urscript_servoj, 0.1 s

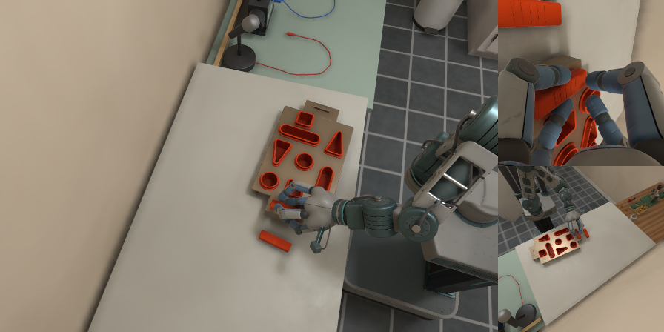R joints -1 -67 10 132 50 12 96, 580 214 76, 77 -7 -63, 38 -74 55, 32, tips 0 -30 157, 21 0 155, 0 22 155, -28 0 157. Torso joints 543. Base. Camera 584 532 961, 12 -41 -91, -95 -32 1
servoj([-0.0247, -1.1667, 0.1776, 2.3114, 0.8642, 0.2093, 1.6683])
rq_move(203)
set_thumb([0.000, -0.030, 0.157])
set_index([0.021, 0.000, 0.155])
set_middle([0.000, 0.022, 0.155])
set_ring([-0.028, 0.000, 0.157])
set_torso([0.543])
set_base([0.000, 0.000, 0.0000])

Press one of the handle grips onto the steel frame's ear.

rq_move(206)
set_thumb([0.000, -0.026, 0.156])
set_index([0.022, 0.000, 0.156])
set_middle([0.000, 0.023, 0.156])
set_ring([-0.023, -0.002, 0.156])
set_base([0.000, 0.000, 0.0002])
